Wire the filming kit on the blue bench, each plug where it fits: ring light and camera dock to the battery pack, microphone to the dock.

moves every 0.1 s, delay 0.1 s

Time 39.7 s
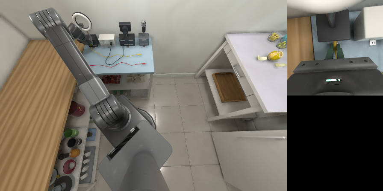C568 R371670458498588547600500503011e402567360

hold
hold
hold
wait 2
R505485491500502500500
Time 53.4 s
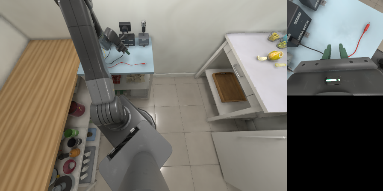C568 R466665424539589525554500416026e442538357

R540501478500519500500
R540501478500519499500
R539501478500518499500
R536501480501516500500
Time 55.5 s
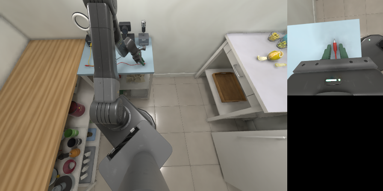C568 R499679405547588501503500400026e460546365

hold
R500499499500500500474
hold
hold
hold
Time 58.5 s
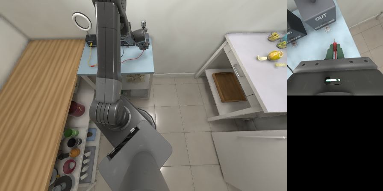C568 R500669442513588545596500472010e469545363

R498500520500483500500
R498500519500485500500
R498499519500488500500
R498500515500492500500
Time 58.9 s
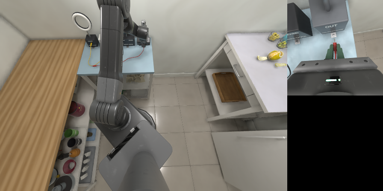C568 R500669451502588547600500496010e472548365

R499500511500495500500
R500499505500497500500
hold
hold
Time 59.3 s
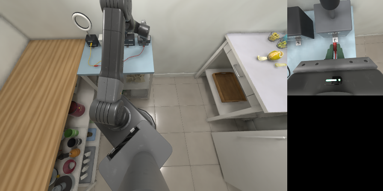C568 R499670455498588547600500503010e473552367

hold
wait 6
R500499501
R500499503
R500499504
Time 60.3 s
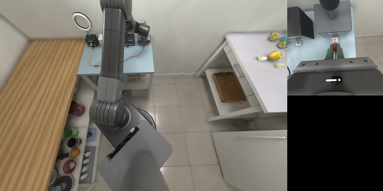C568 R499670455498588547600500503010e473552367

R501498505
R500498505
R500499504
R500499504
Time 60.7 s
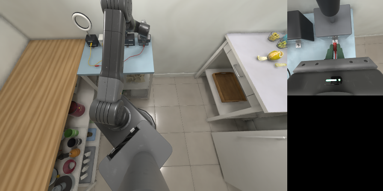C568 R499670458498588547600500503010e473554368

R500499505
R500499506
R500499506
R500499506
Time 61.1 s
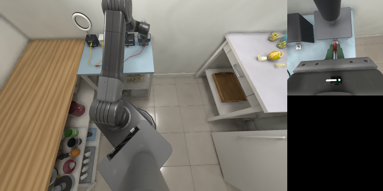C568 R499670460498589546600500503010e473555369

R500498507
R500498509
R500499510
hold
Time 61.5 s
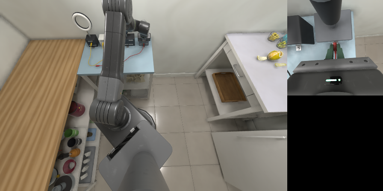C567 R499670462498589545600501503010e473557370

hold
R500498502
R500498499
R500498498
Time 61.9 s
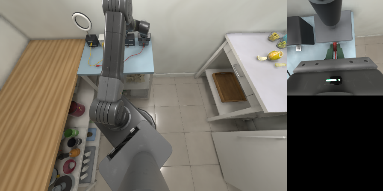C568 R499670462498589546600500503010e473557370

hold
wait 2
R500498499501500500516
hold
hold
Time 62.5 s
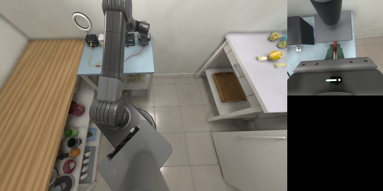C568 R499670461498588547600500503010e473556370

hold
hold
R500500499
hold
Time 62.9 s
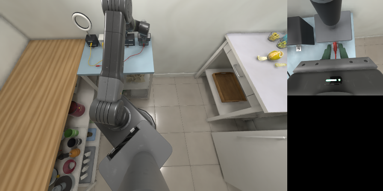C568 R499670462498588547600500503026e473556370

hold
hold
R497486491500499500500
R492475482500496500500
R478479477500490500500
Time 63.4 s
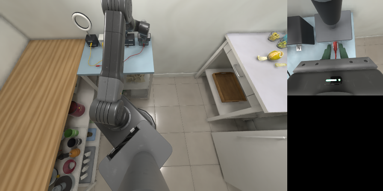C568 R499668460498588547600500504026e472554368

R466492476500485500500
R460499477500483500500
R459500478500482500500
R459501478500482500500
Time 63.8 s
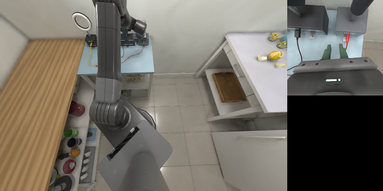C568 R486663451489588546597500523026e468544363

R459501478499482500500
R460501477499482500500
R459501477500482501500
R460501477500482501500
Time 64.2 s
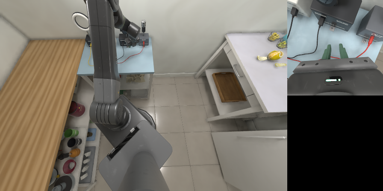C568 R468664441478588541587500549026e463540360

R460500477500482500500
R460500477500482500500
R460501477500482501500
R460501477499482501500
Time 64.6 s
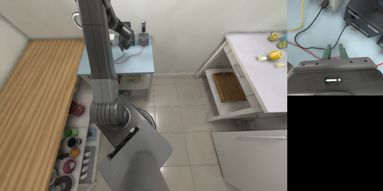C568 R450664432467588534571499570026e456537357

R461501477500482500500
R460501476500482500500
R461500476500482500500
R461500477500482500500
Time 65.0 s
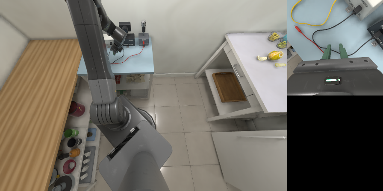C568 R433665422459588523549500587026e449536356

R461501476500482501500
R461501476499482501500
R462501477500482500500
R462501477500482500500
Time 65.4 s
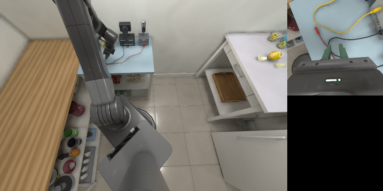C568 R415666412454588511524500597026e441536354

R463501477500483500500
R467501479500485500500
R473500483500488501500
R482499488500492501500
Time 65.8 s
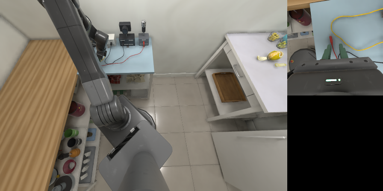C568 R400667403453588499498500600026e431536352

R490499492500495500500
R495499496500497500500
hold
hold
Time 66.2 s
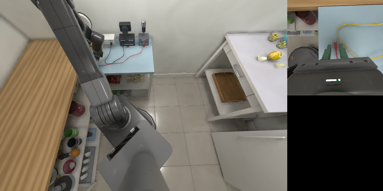C568 R394667400453588495489500599026e428537351

hold
hold
R498511498
R497522498
R497525499500499500500
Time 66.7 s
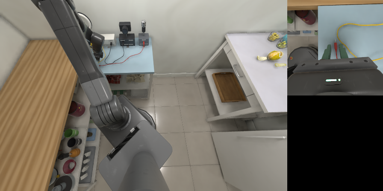C567 R393670400453588494489500599026e427538353

R499521499
R500515499
R500509499
R500504499
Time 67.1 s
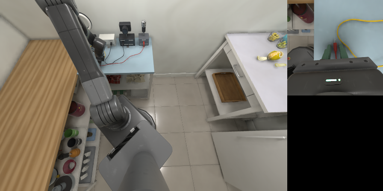C568 R393679400453588494488500599026e425544357

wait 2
R500499498500500500474
hold
R500499499
hold
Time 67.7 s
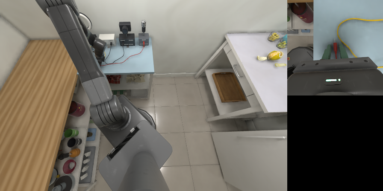C568 R393680400453588494488500599024e425545358

hold
hold
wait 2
R504487502500506500500
R509475506500513500500
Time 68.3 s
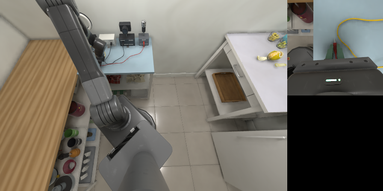C568 R393680400453588494488500599010e425545358

R517473511501516500500
R525478516500518500500
R529481519500519500500
R530484519500519500500
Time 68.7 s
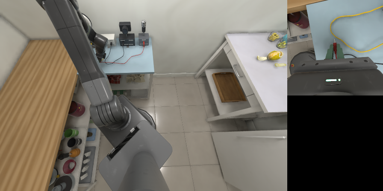C567 R400670405453588505511500599010e431537353

R531487517500519500500
R532491517500519499500
R533493518500519499500
R534496518501519500500
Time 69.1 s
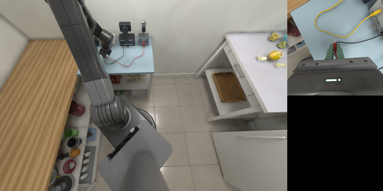C568 R414664413456588518539501592010e439533351

R535497517501519500500
R536498516500519500500
R535500517500519500500
R535501517500519499500
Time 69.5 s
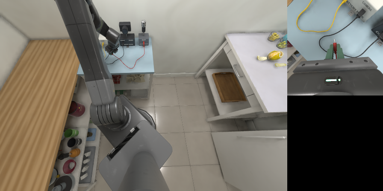C568 R429663421463588530564501577010e446533352

R535501518500519499500
R535502518501519499500
R535503519501520500500
R533504520501520500500
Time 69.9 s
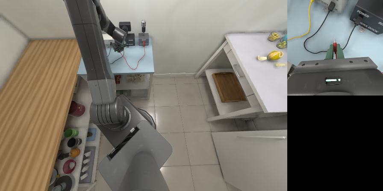C568 R445664429474588539583500555010e450534355

R532505522500519499500
R530506523500519499500
R529507524500519500500
R527507525501518500500
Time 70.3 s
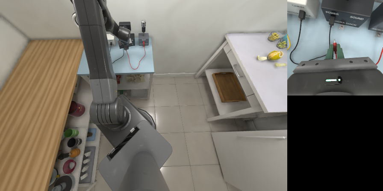C568 R459667439486588545596500528010e453539359

R520505525501514499500
R512503524501511499500
R505502519500507500500
R501501513500504500500
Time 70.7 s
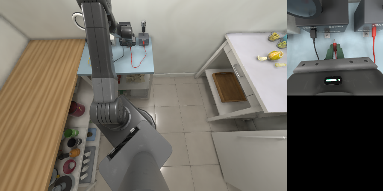C568 R468669451497588547600500506010e455546365

R500499506
hold
hold
hold
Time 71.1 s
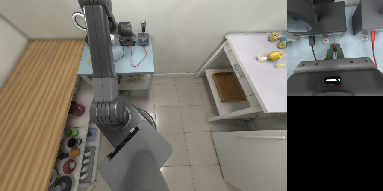C568 R468670454499588547600500503010e454549367

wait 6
R500499500
R500499503
R500499504
R501499504
R501498505
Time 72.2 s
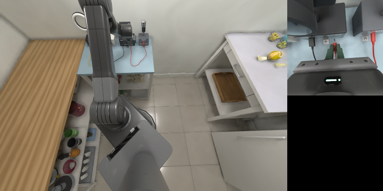C568 R468670456498588547600500503010e454550367

R500498505
R499498504
R499499504
R500499506
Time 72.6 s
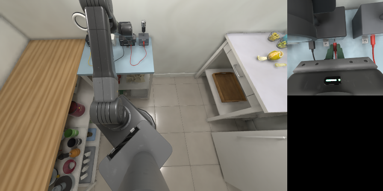C568 R468670458499588547600500503010e454551368

R500499506
R500499506
R499499507
R499499509
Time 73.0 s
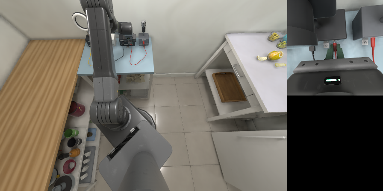C567 R468670460498589546600500503010e454552369

R499499510
R499499508
hold
hold
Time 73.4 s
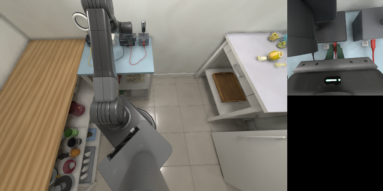C567 R468670462498589545600500503010e454553370

R500499503
R500499499
R500499498
hold
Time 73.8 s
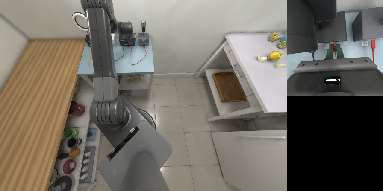C568 R468670461498588547600500503010e454553369

hold
R500498499500500500516
hold
R500499500
R500499500501500500500
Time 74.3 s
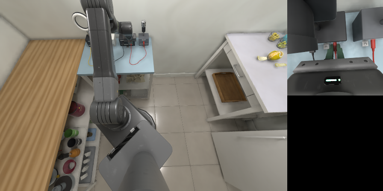C568 R468670461498589546600500503011e454553369

R500499499
hold
hold
hold
R500486492
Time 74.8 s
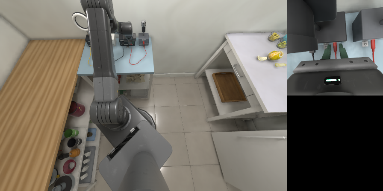C568 R468670461498588547600500503026e454553369

R500473484500500500521
R501465476
R501464471500500500540
R501463468500500500540
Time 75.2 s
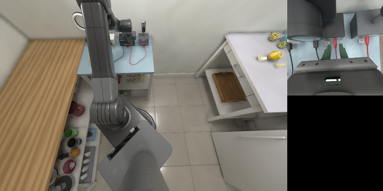C568 R468661455498588547600500503026e455544363

R501465468500500500540
R501470472500500500540
R501476477499500500528
R500484484
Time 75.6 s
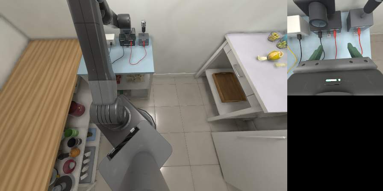C567 R469646442498588548600500503093e455529350

R500491491
R500496495
R500498497
hold
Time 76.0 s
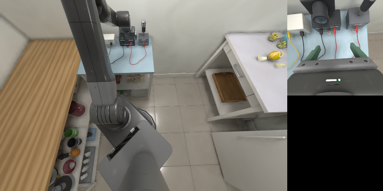C568 R469641438498588547600500503100e455525345

R500498499
hold
hold
hold
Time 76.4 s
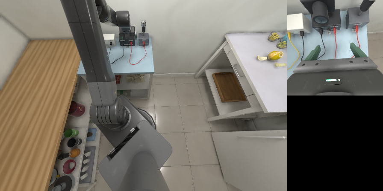C568 R469641438498588547600500503100e455525345

hold
hold
hold
hold
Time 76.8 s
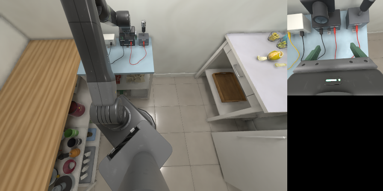C568 R469641438498588547600500503100e455525345

hold
hold
hold
hold
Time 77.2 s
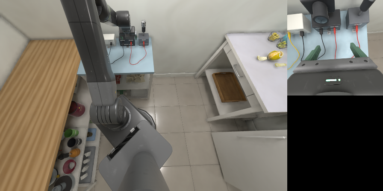C568 R469641438498588547600500503100e455525345

done
